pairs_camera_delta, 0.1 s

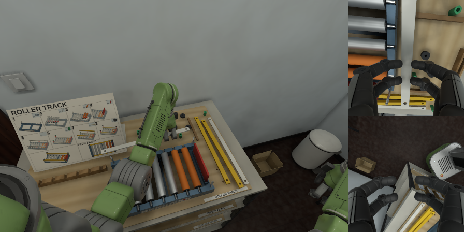R 511 264 603, 0 68 73, -72 51 -48, 32, tips 18 -24 131, 18 24 130, -18 24 130, -18 -23 130. L -31 89 811, 0 67 74, -32 -70 64, 14, tips 18 16 131, 18 -14 131, -18 -14 131, -18 16 131. Base. Head 14 47. Camera 1647, 0 -68 -73

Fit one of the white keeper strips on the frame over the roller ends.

R: position x=+1 y=+0 z=+0 grip=+1 thumb thumb_x=+0 thumb_y=+0 thumb_z=+0 index index_x=+0 index_y=+0 index_z=+0 middle middle_x=+0 middle_y=+0 middle_z=+0 ring ring_x=+0 ring_y=+0 ring_z=+0 | L: position x=+22 y=+3 z=-15 rotation rx=-0.5 ry=+1.2 rz=+2.9 grip=-14 thumb thumb_x=+0 thumb_y=-6 thumb_z=-3 index index_x=+0 index_y=+10 index_z=-6 middle middle_x=+0 middle_y=+11 middle_z=-6 ring ring_x=+0 ring_y=-11 ring_z=-6 | base forward=+0 left=+0 turn_left=+0.0
